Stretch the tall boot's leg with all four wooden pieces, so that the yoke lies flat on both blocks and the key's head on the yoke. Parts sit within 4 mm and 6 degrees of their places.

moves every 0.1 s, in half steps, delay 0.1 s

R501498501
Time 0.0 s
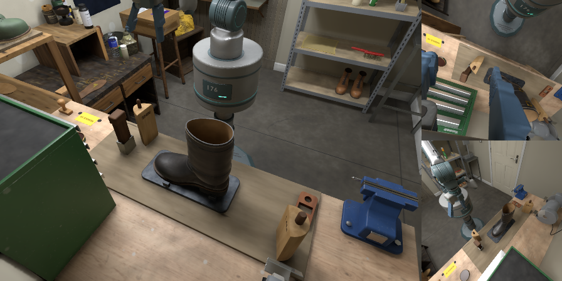C546 R463589444500600500594500466090e517493515

B501505500
B502518500
B504534500
B505543500
B505541501
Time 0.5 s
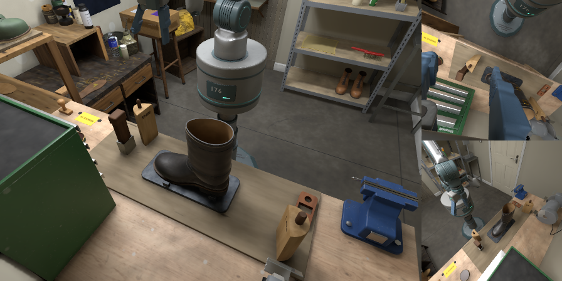C546 R470589440501600500594499466090e523493512

B504529501
hold
hold
hold
hold
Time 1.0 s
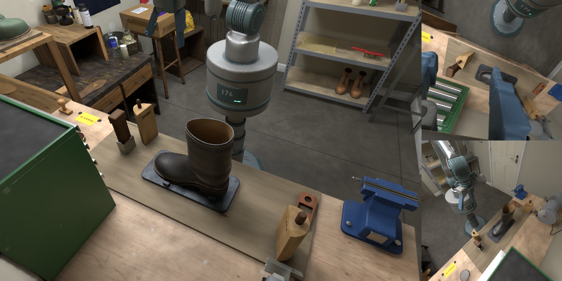C546 R479589435500600500594500466090e534493507

hold
hold
R503498503
hold
hold
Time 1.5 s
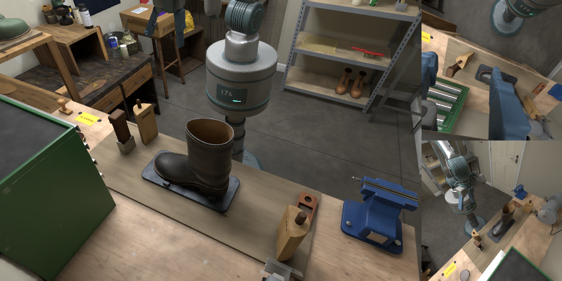C546 R480589435500600500594500466090e534493507

hold
R486510497499502501500
R466526492496504501485
R439544485490512504500
R420556479485520507471
R409564479480526509500
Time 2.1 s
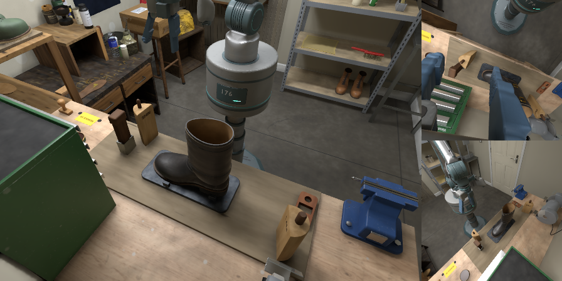C546 R473594434499600497593500463075e530494503

R405570477478528512484
R405572477478530514500
R409576476479528516488
R422578480483526514500
R438578484485522513500
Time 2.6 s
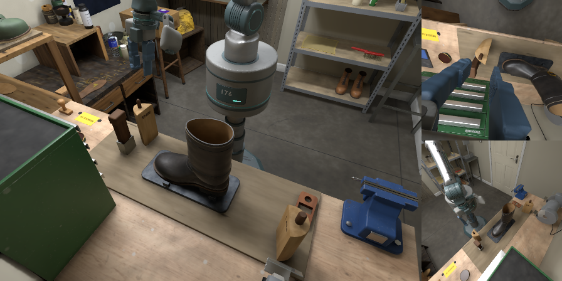C546 R450612428488598482581499442035e517498494

R463566492
R486550497494504506500
R500524500
hold
hold
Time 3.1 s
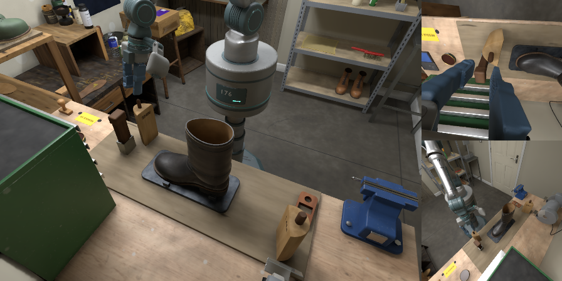C546 R440627425480595477575500434035e507503487

R503498503
hold
R503508500
R503524500500502500500
R504544501
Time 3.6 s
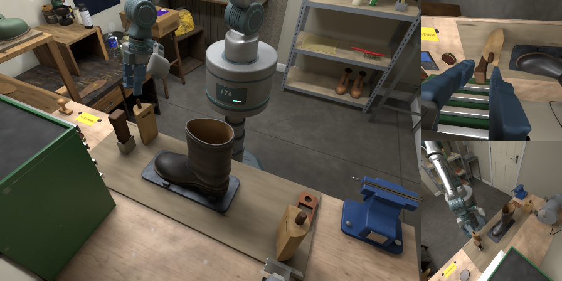C546 R440628425480595477575500434035e507503487

R503558503
R503556503
R501544501
R503526503
R503510503
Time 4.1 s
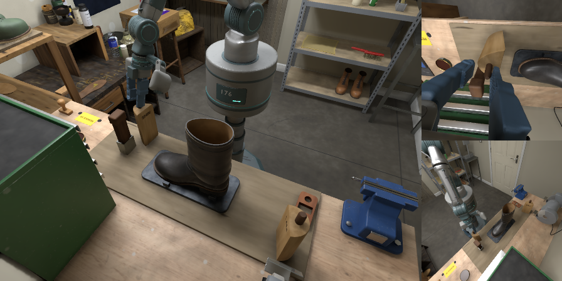C546 R440641425480595477575500434035e501507481

hold
hold
R503498500500500500465
hold
hold
hold
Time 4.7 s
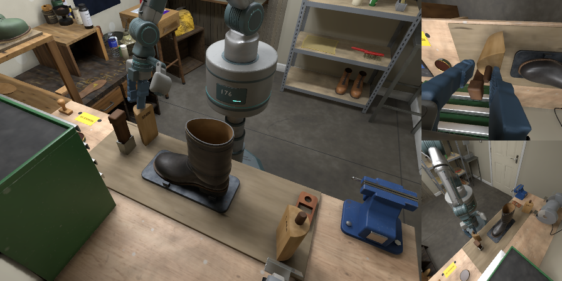C546 R440642425480595477575500434032e500508481

hold
hold
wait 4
R506494503
hold
R506492503
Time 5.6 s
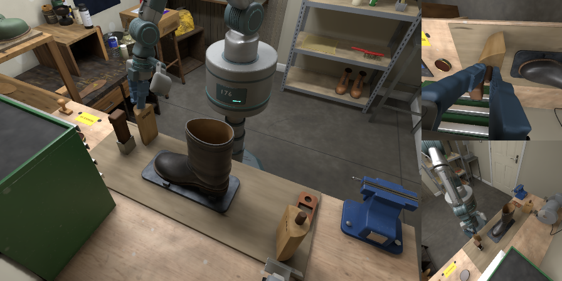C546 R440642426480595477575500434013e500508481

hold
hold
hold
R501474501
R501448501
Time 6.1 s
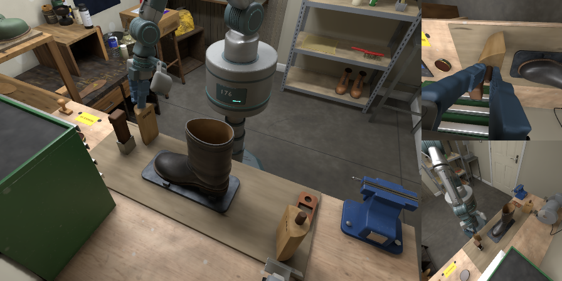C546 R441642426480595477575500434013e501508481

R503414503
R504392501
R506378497
R510374493
R521378481500498500500
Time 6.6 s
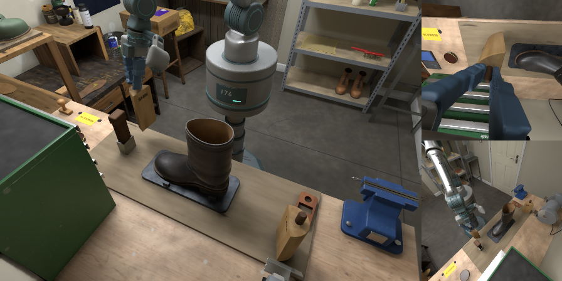C546 R441619425480595477575500434013e510501489

R532382470500496500500
R545390457499496501500
R556398448499496501500
R566408441500494500500
R570416434
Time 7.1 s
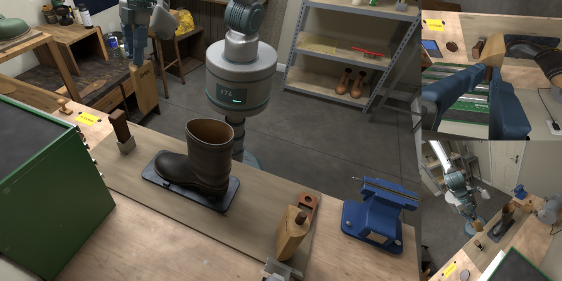C546 R451592416481595477577500436013e522496496

R574426430497496500500
R578434425497496500500
R581440425497494500500
R582444421499494499500
R582448421499494499500
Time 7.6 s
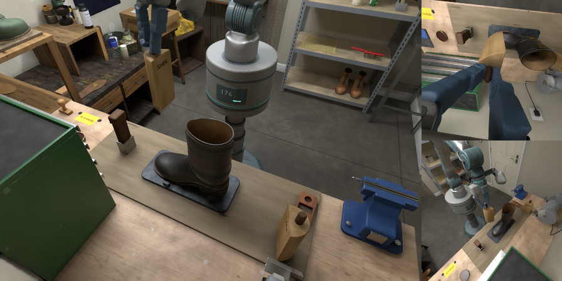C546 R469575397482595476579500439013e528496494

R584450420
R584454420497496500500
R582460421497496500500
R575472428
R563486441499498499500
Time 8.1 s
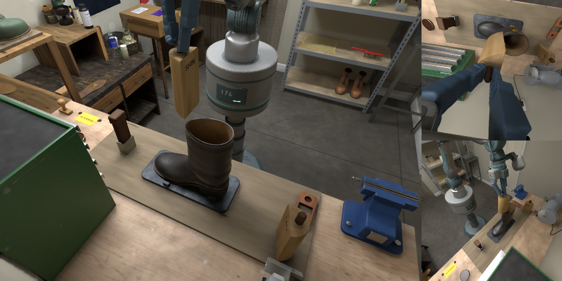C546 R489564376483595476581500441013e530499484

R540506464
R520518486
R506516500
R499504504500498500500
hold
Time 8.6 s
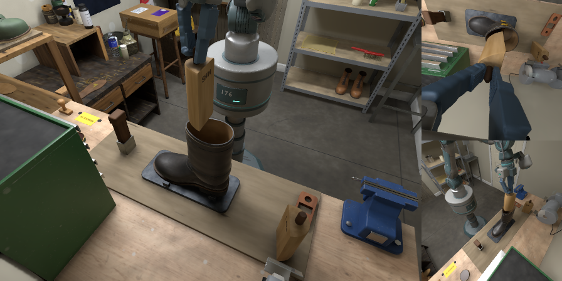C546 R497567369483595475581499442013e531501477

hold
hold
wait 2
R499496504
hold
hold
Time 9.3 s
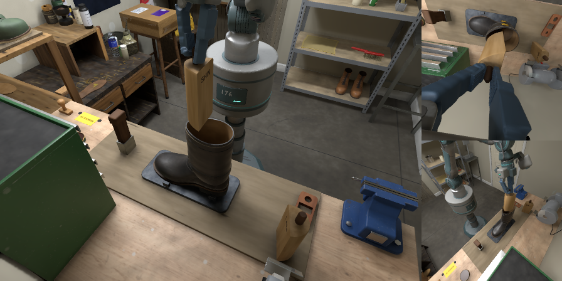C546 R496567369483595475582499443013e531501477

hold
R500514506
R500534506
R500548506
R500550503
R500568503
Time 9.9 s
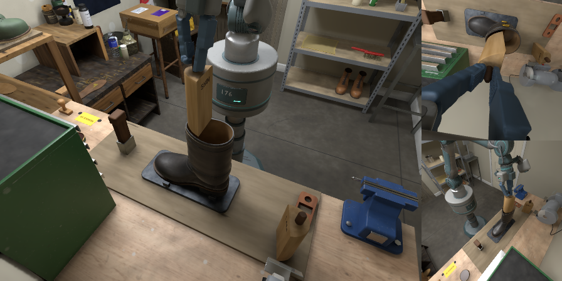C546 R496572369483595475582499443013e531501477

R501588504
R500604506
R499604504
R497590506
R497572506
